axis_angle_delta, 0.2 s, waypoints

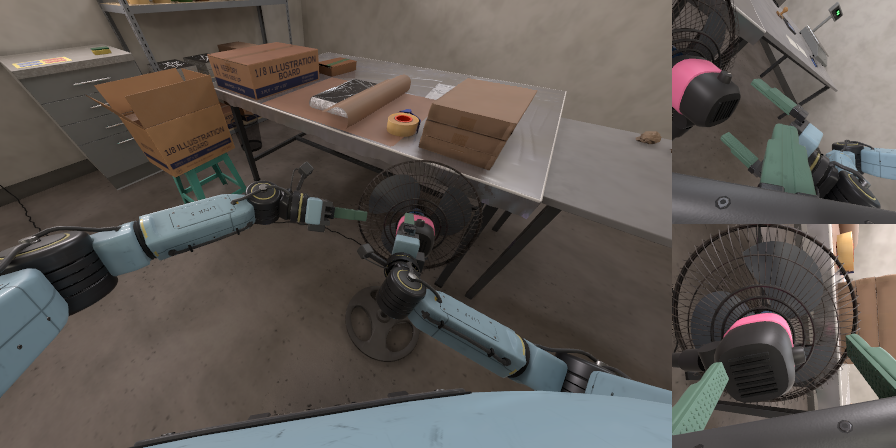R 446 -231 746, 85 -40 -34, 32 -12 94, 110. L 443 -109 846, -10 -98 -20, -79 -4 61, 0. Camera 100 -10 1197, 68 -9 -73, -13 -99 0

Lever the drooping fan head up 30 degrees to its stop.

right position: -3.0 -3.1 -2.9; rotation: -0.52 -0.59 -0.62 0.9
left position: 1.4 -2.5 -0.7; rotation: -0.05 0.80 0.60 13.4; gripper: 0.0
